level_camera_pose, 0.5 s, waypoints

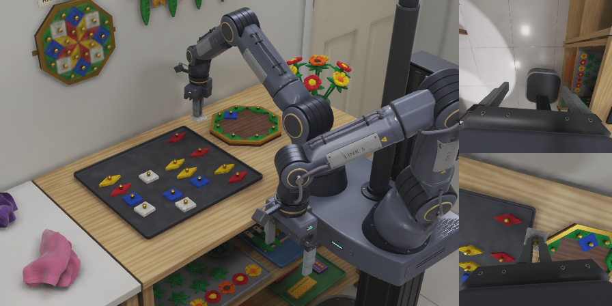R -109 1098 1924, -5 100 3, 50 0 87, 11. L 126 910 993, 0 100 0, -59 0 81, 110. Base. Camera 1189, 0 55 83, 100 0 0
R473774731495600503550500587011 L532727498500600500441500581110 B500500500

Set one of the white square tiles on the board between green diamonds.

R495777744495600503550500587008
